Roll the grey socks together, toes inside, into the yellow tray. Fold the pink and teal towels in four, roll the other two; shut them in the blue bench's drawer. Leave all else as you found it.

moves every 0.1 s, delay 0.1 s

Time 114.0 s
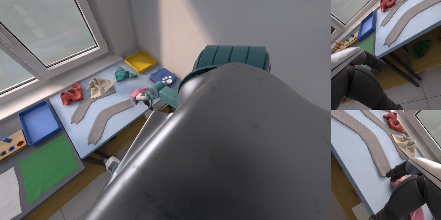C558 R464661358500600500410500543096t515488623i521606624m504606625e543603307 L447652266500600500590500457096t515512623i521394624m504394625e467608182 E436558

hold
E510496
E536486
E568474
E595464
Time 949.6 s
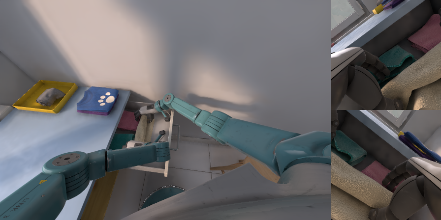C554 R465654341467594488406468507054t515512624i521581625m504580625e545591298 L460653300479596519597523489057t515491624i521419626m505419625e434587260 E480554

R499498500500500497500 L500499500500500498500
R499498500500500498500 Lt500499500
R500499500500500498500 L500499501500500498500t500498500
R500500500499500497500 Lt500497500
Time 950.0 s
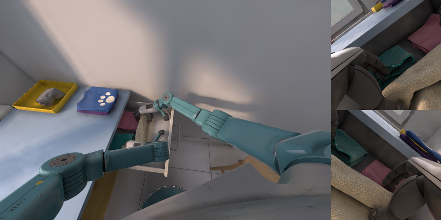C554 R465653342471595489404472507054t515512624i521582625m504581625e545590298 L459653299482596519597521489060t515494624i521419625m505418625e433587260 E480554

R500500500499500497500 L499499500499500498500t500497501
R499499500500500497500 Lt500496501
R499499500500500497500 L499499500500500498500
R499499500500500497500
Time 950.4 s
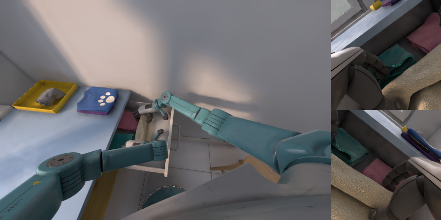C554 R465653341475596488403476508054t515512624i521582625m504581625e545589299 L459653299484597518598518489057t515490624i521419625m505418625e431587260 E480554

R499499500500500497500 L500500500500500498500
L500500500t500499500
hold
hold
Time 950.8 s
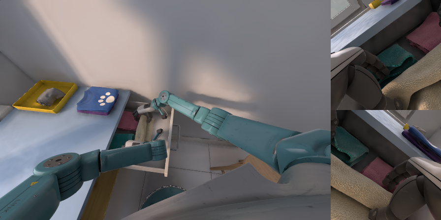C554 R465653342478597488402479508054t515512624i521582625m504581625e545589300 L459653299487597519598516489055t515488625i521419625m505418625e430587260 E480554

hold
R500497500500500499500 L500497500500500499500
R500494500500500498500 L500494500500500498500
R500490500499500497500 L500490500500500497500
R500487500499500496500e506493508 L500487500499500497500
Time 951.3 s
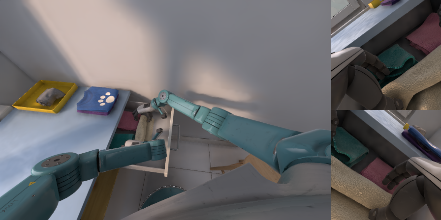C554 R465651342480597488402481508054t515512624i521582625m504581625e545588300 L460651299488598519598514489055t515488625i521419625m505418625e429586260 E480554

R500485501500500495500 L500486500499500496500e490491506
R500486500500500495500 L500486500500500496500e490488508
R500486500499500495500 L500486500500500496500m500501500e490488508
R500486500499500496500 L500486500499500496500e491489506
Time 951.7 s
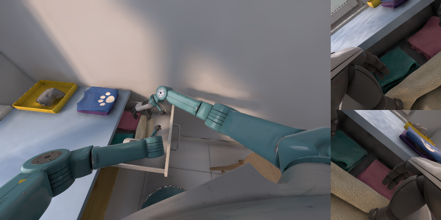C554 R465646342486598487401487508055t515512624i521582625m504581625e548586303 L460646299493598518599509489055t515488625i521419625m505418625e425583262 E480554

R500489500500500496500 L500489500499500497500e493492504
R500492500 L500492500499500498500e495494503
R500496500
hold
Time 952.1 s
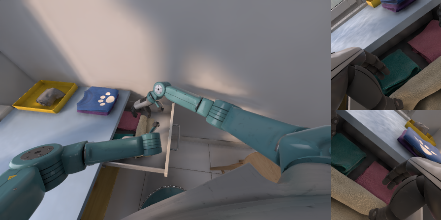C554 R465641341491599487401492508055t515512624i521582625m504581625e548584305 L460641299498598517599504489054t515488625i521419625m505419625e421579264 E480554

L500500500
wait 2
R499502499500500498500t500496500i500504500m500504500 L500502501500500499500t500504500i500496500m500496500
R498504499501500496500 L501504502500500498500
R497507499502501495500 L500507502499500497500
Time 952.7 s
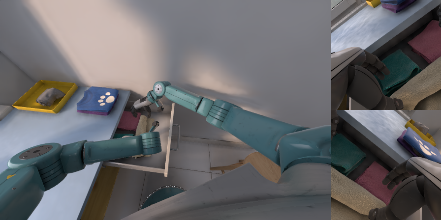C554 R465641341493599487401494508056t515511624i521583625m504582625e548583305 L460641300498599517599503489056t515488625i521418625m505418625e421579264 E480554

R497509499502501494500 L501508502499500496500
R496510498502502494500 L501509503499500495500
R496510498503502494500 L501509503499500495500
R497510499502501495500 L501509503499500496500
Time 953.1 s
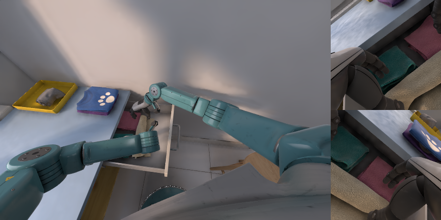C554 R464644341500599490400502510062t515508624i521585625m504585625e545583305 L461644301504599516599498489062t515492625i521415625m505415625e420580263 E480554

R498509499502501496500 L501509502499500497500
R500510500 L500510501
R501511499 L500510500
R502510500 L502509500
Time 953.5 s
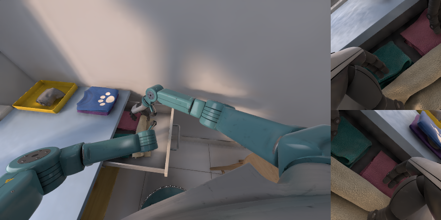C554 R463649341506600492401507511062t515508624i521585625m504585625e542583305 L461648301508599514599493489062t515492625i521415625m505415625e420581262 E480554

R504508499 L502509500
R507505499 L504506500
R509502499 L507504499
R510500499 L510502499
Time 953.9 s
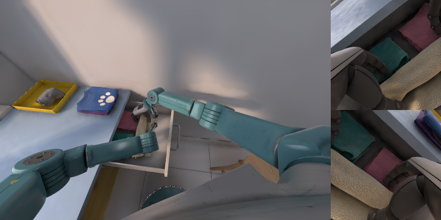C554 R465652340506600492401507511062t515508624i521585625m504585625e542584304 L462652301508599514599493489062t515492625i521415625m505415625e422583261 E480554

R511501499 L510501499
R511501499 L510501499e508499503
R511502499 L509502499
R509503499 L509503499
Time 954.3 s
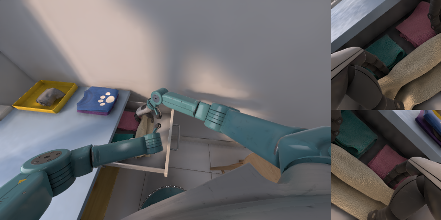C554 R470652340506600493401507511062t515508624i521585625m504585625e547585303 L466653301508599514599493489062t515492625i521415625m505415625e426584262 E480554

R508506499 L507505499
R505506499 L505506499
R503505500 L504505500
hold
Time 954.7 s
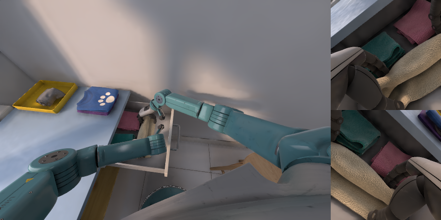C554 R473654340506600493401507511062t515508624i521586625m504585625e550587303 L469654301508599514599493489062t515492625i521415625m505415625e429584262 E480554

L500501500
hold
Rm500500501 Lm499499500
Ri501499501
R501500500 L501500500
R503500499 L503500499
R507501499 L506500499
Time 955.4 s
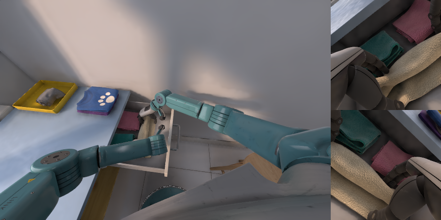C554 R473655340506600493401507511062t515508624i521585626m504586626e550587303 L470655301508599514599493489062t515492624i521415625m504414625e430585262 E480554

R509501499 L509500499
R511500499 L511500499
R510499499 L510499499
R508497499499500499500i499500499m499499499 L507496499500500499500m500501501e504504498
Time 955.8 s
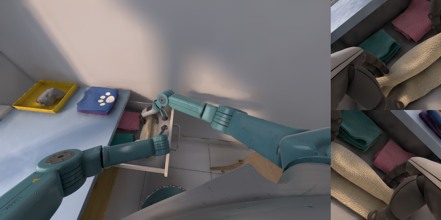C554 R477655339506600493401507511062t515508624i522585626m504586626e554587302 L473655300508599514599493489063t515492624i521415625m504414625e432585262 E480554

R503494500 L503493500m500501500e499504496
R498492500500500498500 L498492500500500499500e495502497
R495492501i500501500m500501500 L495493501500500498500
R492494501 L492495501
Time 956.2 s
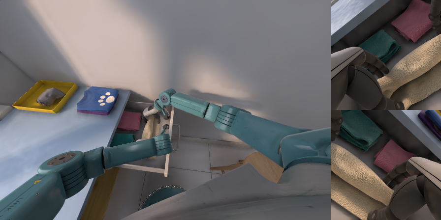C554 R478653339507599492401508511062t515508624i521585625m503585625e556587303 L475652300509599514599492489062t515492624i521415625m504415625e433586261 E480554

R491497501500500499500 L491497501500500499500
R490499501 L491499501
R491501501500500499500 L491501501500500499500
R493505501 L493505501
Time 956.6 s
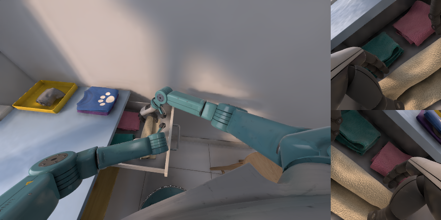C554 R475651339509599492401510511062t515508624i521585625m504585625e552586304 L471651300511598514599490489062t515492624i521415625m504415625e428586260 E480554

R497508500 L496508501
R500509500 L499509500
R500507500 L501507500
R500505500 L501505500
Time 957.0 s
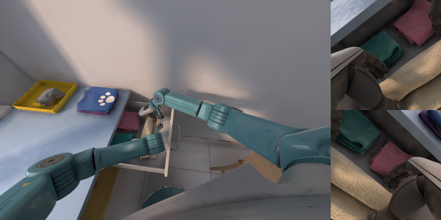C554 R473654340510599492401510511062t515508624i521585625m504585625e549586303 L469654301512598514599490489062t515492624i521415625m504415625e427586259 E480554

hold
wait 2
R500500500
Rt500503500i500497500m500497500 Lt500497500i500503500m500503500
Rt500505500i500494500m500495500 Lt500495500i500505500m500505500
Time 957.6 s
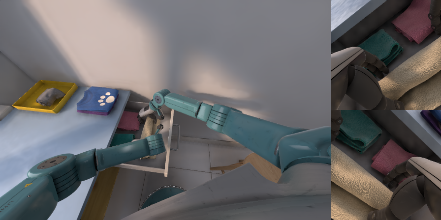C554 R473655340509599492401510511062t515508624i521585625m504585625e548586303 L469655301512598514599490489062t515492624i521415625m504415625e428587259 E480554

hold
Rt500504500i500495500m500495500 Lt500496500i500505500m500505500
R500500500499500501500t500504500i500495500m500495500 L500500500500500501500t500496500i500505500m500505500
Rt500504500i500495500m500495500 Lt500496500i500505500m500505500
